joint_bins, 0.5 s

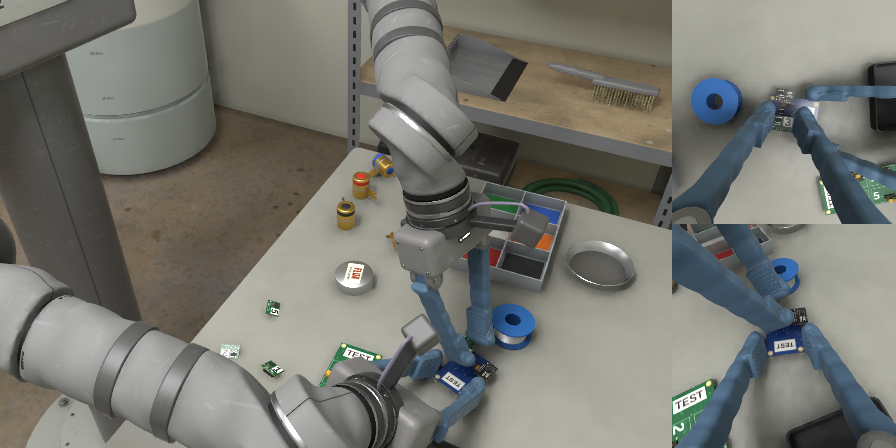R joints 59 10 -51 33 -95 76 -107, 708 4 20, 11 85 -52, 99 -13 0, 38. L joints 81 12 -94 63 -133 81 24, 708 43 44, 32 -1 -95, -15 -99 -3, 20. Camera 878 -421 613, -46 61 -65, 80 59 -1

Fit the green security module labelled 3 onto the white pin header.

128 128 128 128 128 128 128 60 128 128 128 128 128 128 128 1
